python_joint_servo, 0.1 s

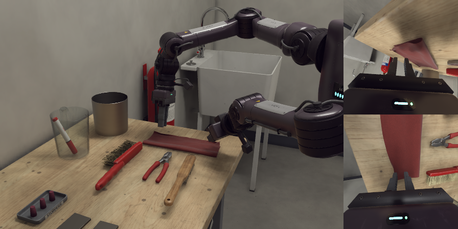R joints -1 96 -12 87 -67 18 132, 417 -541 55, 17 19 -97, 66 71 26, 18. L joints 75 -19 -104 78 -28 -13 95, 291 -389 46, -1 -76 -65, 99 11 -13, 19. Torso joints 766. Camera 860 586 582, -36 -85 -38, -92 39 1
right.servo_j([-0.020, 1.679, -0.214, 1.511, -1.170, 0.322, 2.301])
right.gripper.move(0.018)
left.servo_j([1.302, -0.336, -1.807, 1.357, -0.486, -0.234, 1.657])
left.gripper.move(0.019)
torso.move(0.766)

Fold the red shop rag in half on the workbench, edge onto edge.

left.servo_j([1.325, -0.336, -1.854, 1.347, -0.450, -0.203, 1.558])
